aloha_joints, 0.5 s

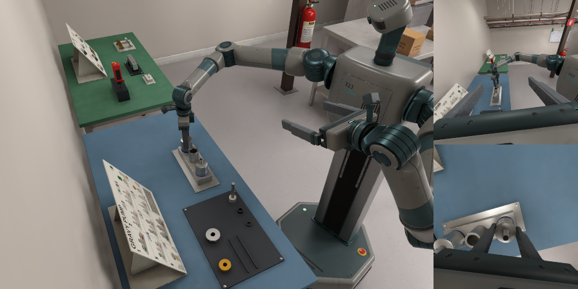R joints 66 75 -76 93 -97 80 57, 530 -575 88, 0 0 -100, -63 -77 0, 56. L joints 74 24 -24 95 -60 88 -20, 547 37 577, -24 -92 -31, -97 22 9, 128. Torso joints 799. Base. Camera 1185 405 1076, -50 -57 -65, -75 66 -1
[1.295, 0.416, -0.421, 1.652, -1.045, 1.540, -0.350, 1.00, 1.144, 1.313, -1.328, 1.631, -1.692, 1.404, 1.002, 0.43, 0.799, 0.000, 0.000, 0.000]

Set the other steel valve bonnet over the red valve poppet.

[1.296, 0.415, -0.421, 1.652, -1.045, 1.540, -0.350, 1.00, 1.128, 1.312, -1.311, 1.629, -1.693, 1.408, 2.239, 0.35, 0.799, 0.000, 0.000, 0.000]
